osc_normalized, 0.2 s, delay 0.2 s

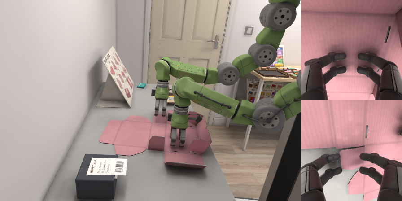R 545 -157 19, 1 25 -97, 3 97 25, 41, tips 18 -32 131, 18 25 129, -18 25 130, -18 -31 131. L 468 39 0, 1 0 -100, 3 100 0, 24, tips 18 20 130, 18 -20 130, -18 -20 130, -18 20 130. Base. Camera 563 852 543, 3 -92 -40, -100 -6 6

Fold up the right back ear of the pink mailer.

[-0.001, 0.041, 0.077, 0.085, 0.002, -0.004, 0.45, 0.000, -0.006, 0.002, 0.000, 0.015, 0.008, 0.000, 0.013, 0.004, 0.000, -0.013, 0.003, 0.000, 0.000, 0.000, 0.000, 0.000, 0.000, 0.38, 0.000, 0.000, 0.000, 0.000, 0.000, 0.000, 0.000, 0.000, 0.000, 0.000, 0.000, 0.000, 0.000, 0.000, 0.000]
